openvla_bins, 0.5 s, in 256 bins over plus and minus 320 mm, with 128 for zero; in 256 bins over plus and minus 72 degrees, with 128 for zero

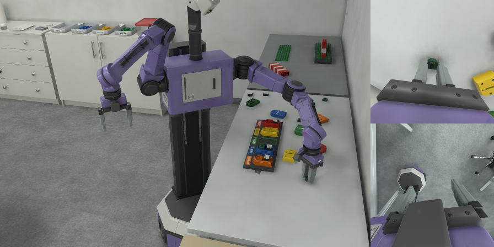R -271 4 1491, 5 88 48, -95 19 -24, 94. L 517 222 1572, 5 87 48, -41 -42 81, 25. Base. Camera 1778, -5 -87 -48

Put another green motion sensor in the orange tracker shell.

128 128 128 128 128 128 255 125 115 122 128 129 129 0 128 128 128
